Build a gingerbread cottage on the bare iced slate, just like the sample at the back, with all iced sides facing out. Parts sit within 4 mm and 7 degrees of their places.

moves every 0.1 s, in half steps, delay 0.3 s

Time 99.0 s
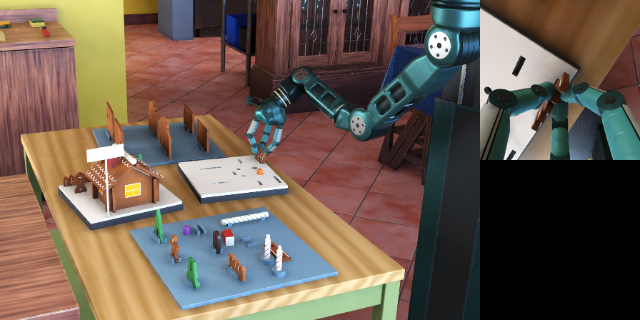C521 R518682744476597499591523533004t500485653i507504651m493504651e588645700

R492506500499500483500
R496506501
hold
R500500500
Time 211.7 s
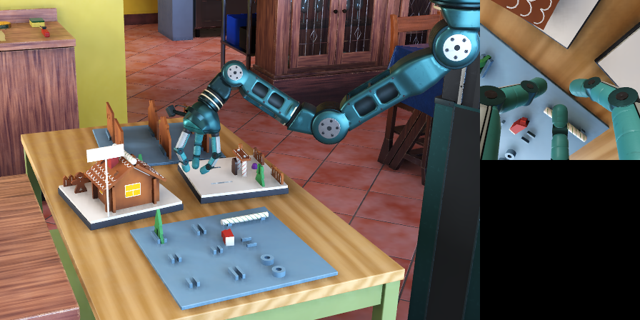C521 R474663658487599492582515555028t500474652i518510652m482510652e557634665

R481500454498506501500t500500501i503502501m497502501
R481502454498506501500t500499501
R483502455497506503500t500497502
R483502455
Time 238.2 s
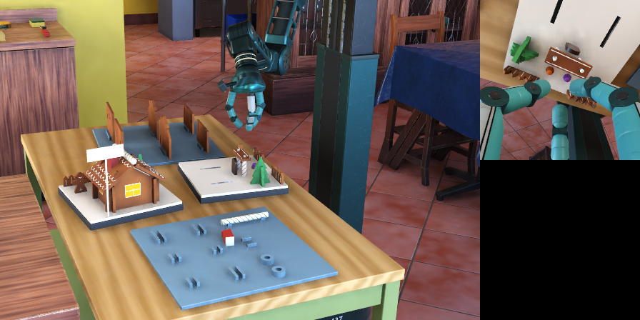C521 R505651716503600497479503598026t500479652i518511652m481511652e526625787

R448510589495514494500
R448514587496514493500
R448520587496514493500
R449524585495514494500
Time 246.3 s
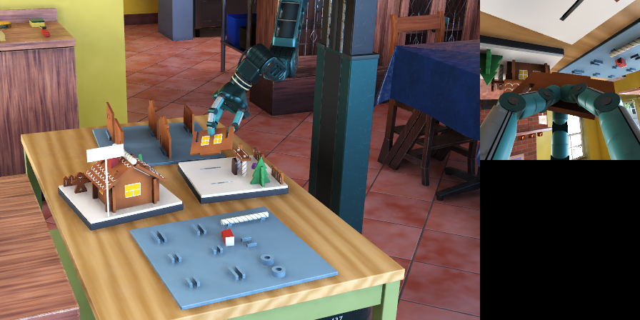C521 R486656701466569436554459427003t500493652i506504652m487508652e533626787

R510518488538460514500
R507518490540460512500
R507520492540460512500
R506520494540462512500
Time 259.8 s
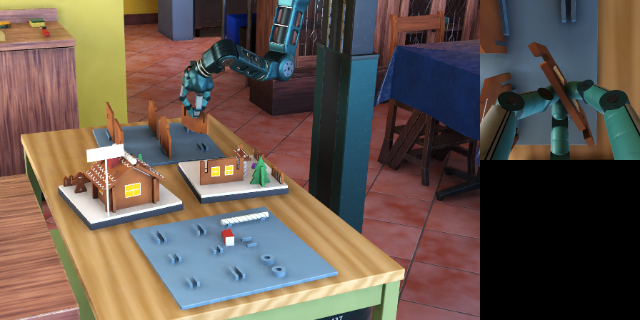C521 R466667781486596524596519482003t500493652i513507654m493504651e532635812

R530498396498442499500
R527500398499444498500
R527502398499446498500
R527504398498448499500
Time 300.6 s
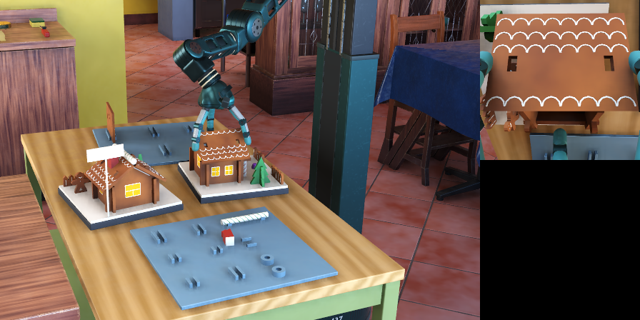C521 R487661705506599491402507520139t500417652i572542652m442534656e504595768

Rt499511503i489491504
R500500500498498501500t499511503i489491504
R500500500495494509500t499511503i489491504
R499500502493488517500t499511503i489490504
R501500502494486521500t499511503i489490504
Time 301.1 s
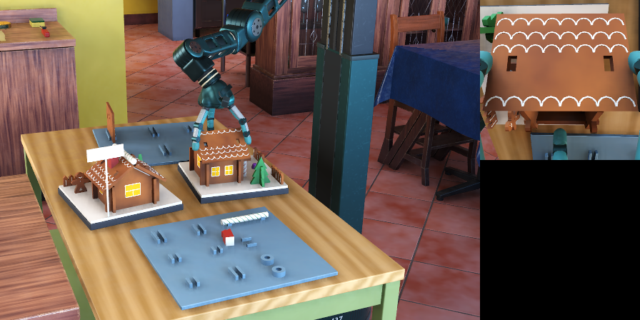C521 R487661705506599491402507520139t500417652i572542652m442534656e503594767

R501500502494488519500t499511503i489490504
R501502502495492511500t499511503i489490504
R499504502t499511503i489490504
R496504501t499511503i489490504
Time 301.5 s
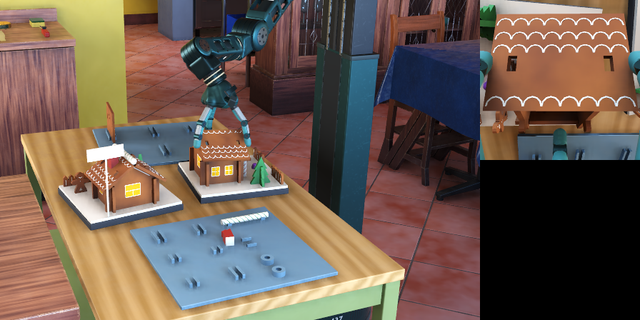C521 R487661705494599486401496511139t500417652i572542652m442534656e508602770

R494502500t499511503i489490504
R496500501t499511503i489490504
R496500501501502498500t499511503i489490504
R498502501t499511503i489490504
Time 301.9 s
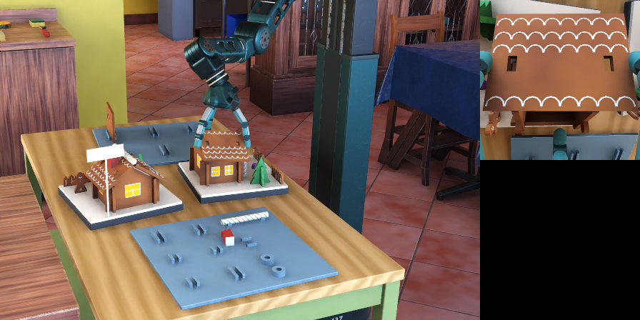C521 R486662705491598485401493509139t500417652i572542652m442534656e509605772

R499502502501504496500t499511503i489490504
R501506504502506492500t499511503i489490504
R502508507504508489500t499511503i489490504
R502506507504508489500t499511503i489490504
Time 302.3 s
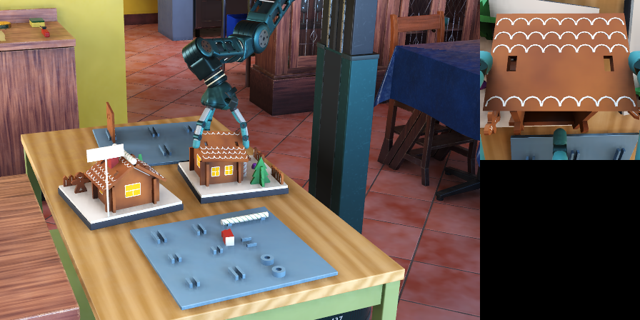C521 R486662706492599485401494510139t500417652i572542652m442534656e508604771

R501504504502506492500t499511503i489490504
R501502502501502496500t499511503i489490504
R499500502501502498500t499511503i490490504
R498500499t499511503i490489504
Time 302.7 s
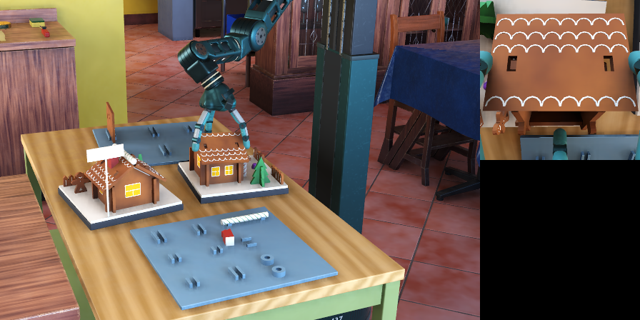C521 R486664707499599488401501516139t500417652i572542652m442534656e507602771

R496500499t499511503i490489504
R496500499501500498500t499511503i490489504
Rt499511503i490489504
R501500502501504496500t499511503i490489504
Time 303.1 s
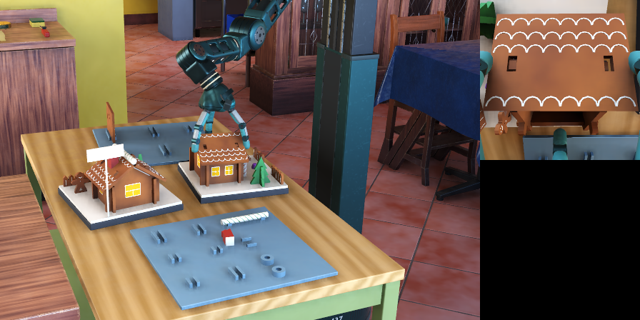C521 R486664707500599489401502517139t500417652i572542652m442534656e506601771

R503502503502506494500t499511503i490489504
Rt499511503i490489504
Rt499511503i489489504
R501502502501500498500t499511503i489489504
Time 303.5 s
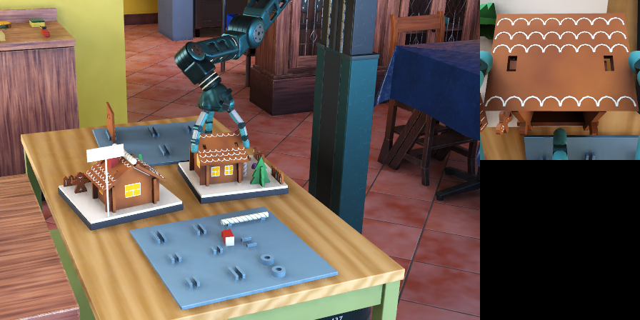C521 R486664707502599489402504519139t500417652i572542652m442534656e505600770

Rt499511503i489489504
R499500502t499510503i489489505
R501494498t499510503i488488505
R504488493t499510503i488488505
R505484489501502498500t499510502i488488504
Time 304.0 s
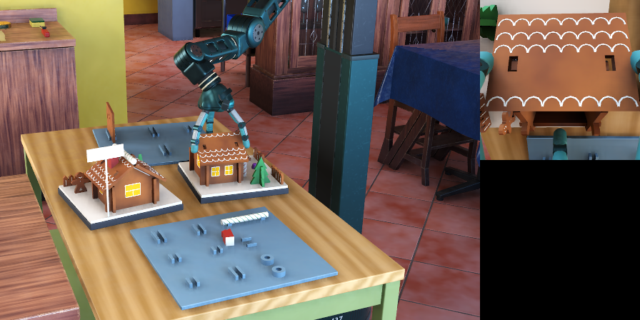C521 R486664707504599489402506519139t500418652i573542651m442534656e504599770

R503484490t499510502i488489504
Rt499510502i488489504
R502498499t499510503i489489504
Rt499510503i489489504
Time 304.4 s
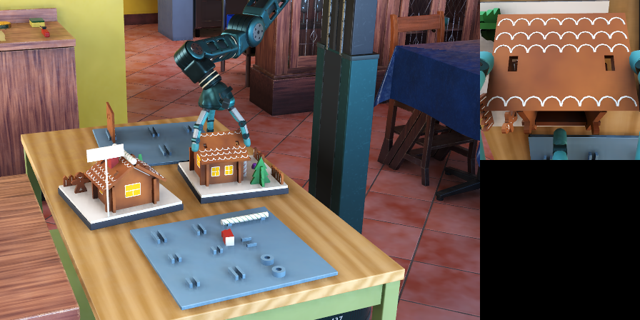C521 R487662706504599490402506520139t500418653i573542652m442534656e504598769

Rt499510503i489489504
Rt499511503i489489504
R500500500502506492500t499511503i489489504
R502500501502512486500t499511503i489489504
R500498500503514484500t499510503i489489504
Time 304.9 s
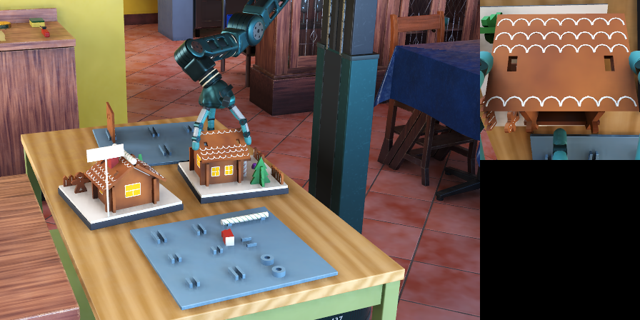C521 R487661705505599490402507520139t500417652i573542652m442534656e504598769

R499502502503514484500t499510503i489489504
R498502501t499510503i489489504
R499504504501502498500t499511503i489489504
Rt499511503i489489504
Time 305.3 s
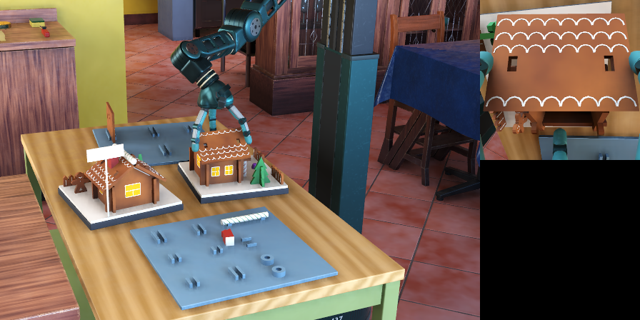C521 R488662706512599491405514527139t500417652i573542652m442534656e502593768

R503500503501500498500t499511503i489489504
Rt499510503i489489504
R504500501500498500500t499510503i489489504
R501502502499496502500t499510503i489489504
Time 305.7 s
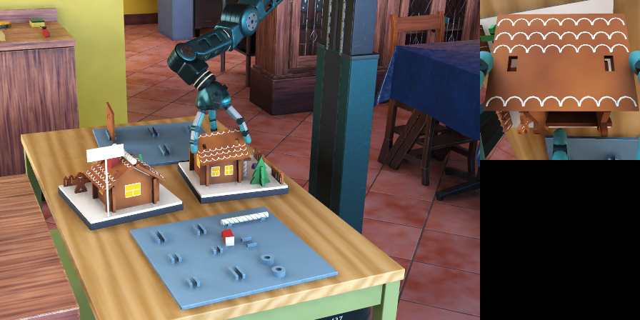C521 R488662706516598491407518531139t500417652i573542652m442534656e500591767

R501504504499496504500t499511503i489489504
R497506503498494508500t499511503i489489504
R494510505497492510500t499510502i489489504
R494510505497492510500t499510503i489489505
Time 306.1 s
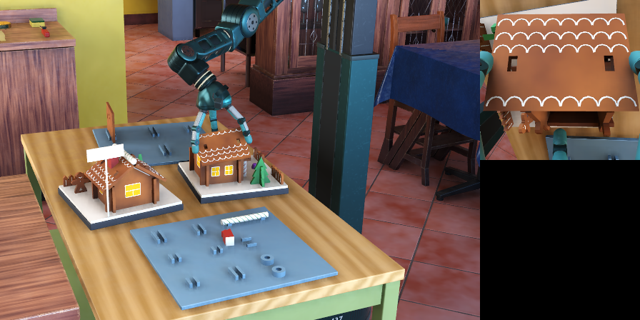C521 R488662706516598492406518530139t500417652i573542652m442534656e500591768

R494506505500496508500t499510503i489488505
R497504503501498504500t499510503i489488505
R499504504t499510503i488488505
R501504504t499510502i488488504
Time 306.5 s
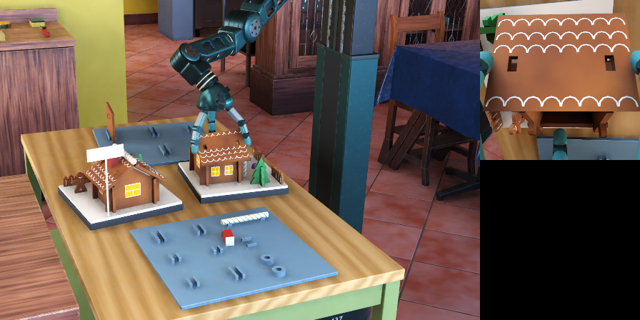C521 R487664707510599490404512524139t500418652i573542651m442534656e502596769

R503504505500500500500t499510502i488488504
Rt499510503i488488505
R501502504502500501500t499510503i488488505
R499504504501498502500t499509503i488488505
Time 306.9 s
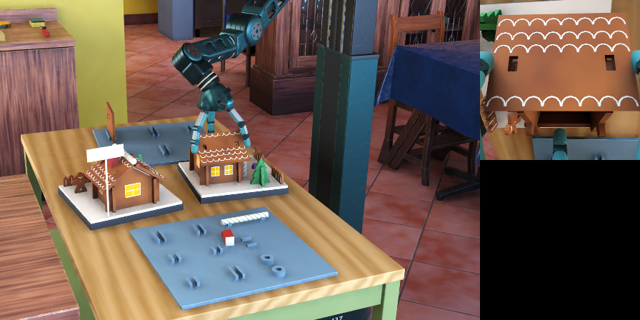C521 R487664707507599489403510523139t500418653i573542651m442534656e503598770

R497504503501496504500t499509502i487488505
R497504503499498504500t499509502i487488505
Rt499510503i487488505
R499504502502500501500t499510503i488488505
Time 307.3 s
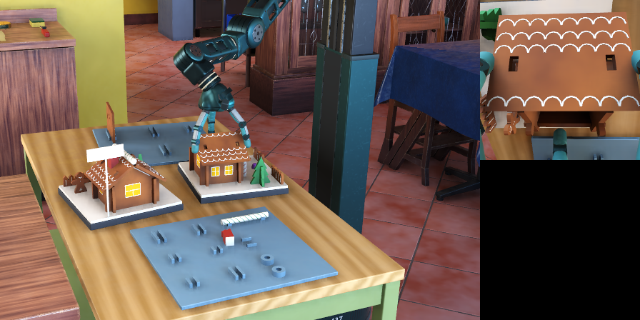C521 R487664707506599489403508521140t500418653i574543651m442534656e504600771

Rt499510503i488488505
Rt499510503i488488505
R499502502t499510503i488488504
R499496498t499510503i488488504
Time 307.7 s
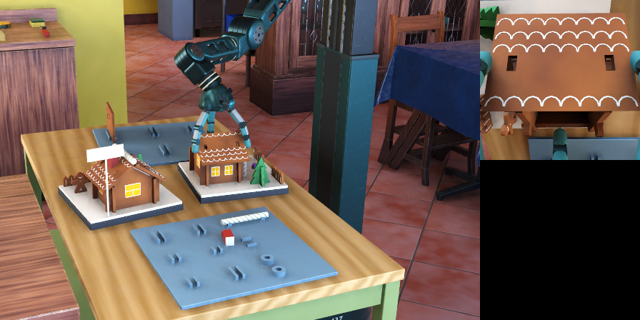C521 R487664707504599488402507520140t500417652i573542652m442534656e505601771

R500490494500500500500t499511503i489488504
R501486490t499511503i489489504
R503484490t499511503i490489504
R502490494t499511503i490489504
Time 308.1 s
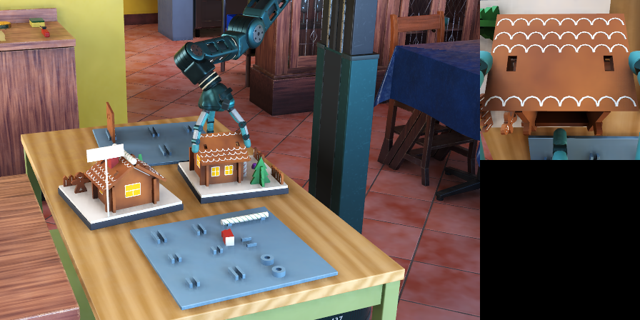C521 R487664707504599489402506520139t500417652i572542652m442534656e505600771

Rt499511503i490489504
R501498498t499511503i490489504
Rt499511503i490489504
Rt498511503i490489504
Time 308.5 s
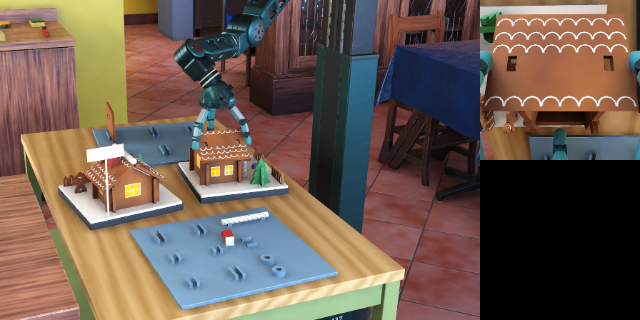C521 R487661706504599489402506520139t500417652i572542652m442534656e505599770

Rt498511503i490489504
R499500502497496503500t498511503i490489504
R498500501495490511500t498511503i490488504
R500500500495486517500t498511503i490488504
R502500501495486517500t498511503i490488504
R499500502496490513500t498511503i490488504
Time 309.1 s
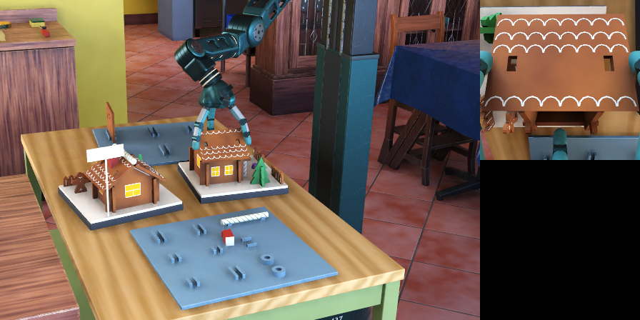C521 R487661705503599488402506519139t500417652i572542652m442534656e505599770

R499504504t498511503i490488504
Rt498511503i490488504
R498504501t498511503i490488504
R496502501t498511503i491488504
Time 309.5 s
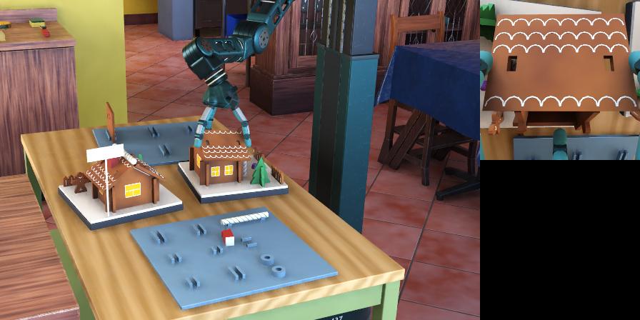C521 R486661705493598484401495509139t500417652i572542652m442534656e509604772

R494500498t498511503i491488504
R496500499t498511503i491488504
R498500501501502496500t498511503i491488504
R498504506502504492500t498511503i491488504
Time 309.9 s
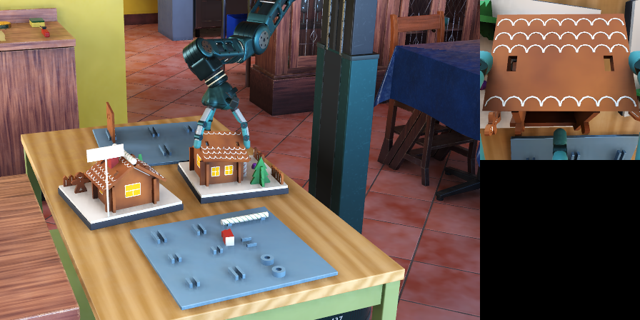C521 R486662706493598484401494509139t500417652i572542652m442534656e509605772

R500506506503508490500t498511503i491488504
R502508507503508490500t498511503i491488504
R503506505503506490500t498511503i491488504
R503504505502504494500t498511503i491488504
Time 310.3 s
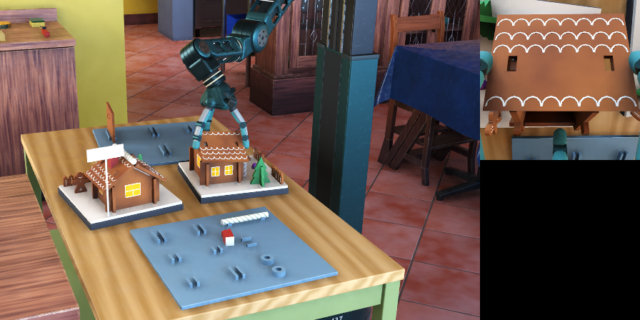C521 R485663706495599485401497510139t500417652i572542652m442534656e507603771

R501500502501504496500t498511503i491488504
R500500500t498511503i491488504
R496500499t498511503i491488504
R496500499t498510503i491488504
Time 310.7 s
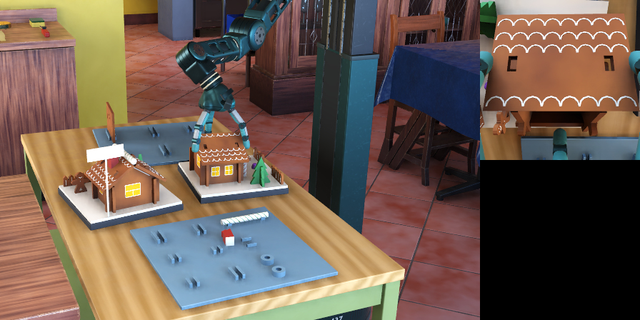C521 R486664707501599487401503515139t500417652i573542652m442534656e506602771

R496498499t498510503i491488504
R498500501501502496500t498510503i491488504
R501502502502504494500t498511503i491488504
R503502503502504494500t498511503i491488504
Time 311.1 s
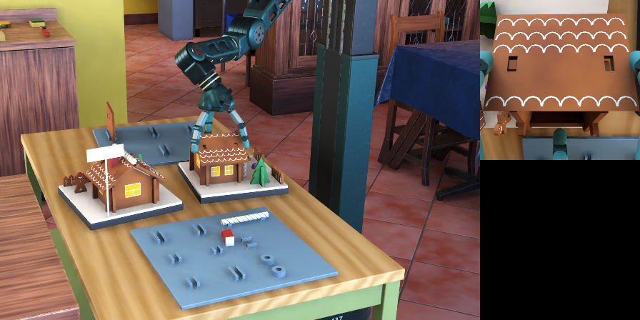C521 R486664707502599488401504516139t500417652i573542652m442534656e505601771

Rt498511503i491488504
R500498500t498510503i491488504
Rt498510503i491488504
Rt498510503i491488504
